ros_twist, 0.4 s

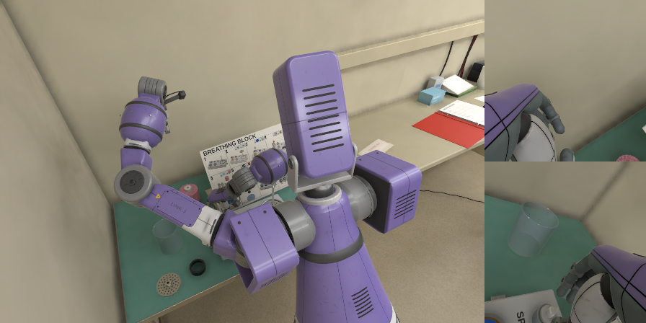R 408 170 112, 3 4 -100, 70 71 5, 26, tips 15 27 124, 24 67 126, 6 68 125, -10 41 66. L 599 263 424, 1 0 -100, -100 0 -1, 12, tips 17 -28 106, 17 -66 108, 6 -43 74, -10 -41 66. Base. Camera -296 345 910, 73 -30 -61, -43 -90 -7

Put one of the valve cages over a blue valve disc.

right_twist: {linear: {x: 0.071, y: -0.167, z: 0.051}, angular: {x: -0.01, y: -0.01, z: 0.54}}
right_gripper: {position: 0.049}
right_thumb: {thumb_x: 0.000, thumb_y: -0.018, thumb_z: 0.000}
right_index: {index_x: -0.001, index_y: 0.017, index_z: 0.000}
right_middle: {middle_x: 0.000, middle_y: 0.018, middle_z: 0.000}
right_ring: {ring_x: 0.000, ring_y: 0.000, ring_z: 0.000}
left_twist: {linear: {x: 0.000, y: 0.000, z: 0.000}, angular: {x: 0.00, y: 0.00, z: 0.00}}
left_gripper: {position: 0.012}
left_thumb: {thumb_x: 0.000, thumb_y: 0.000, thumb_z: 0.000}
left_index: {index_x: 0.000, index_y: 0.000, index_z: 0.000}
left_middle: {middle_x: 0.000, middle_y: 0.000, middle_z: 0.000}
left_ring: {ring_x: 0.000, ring_y: 0.000, ring_z: 0.000}
cmd_vel: {linear: {x: 0.000, y: 0.000}, angular: {z: 0.000}}
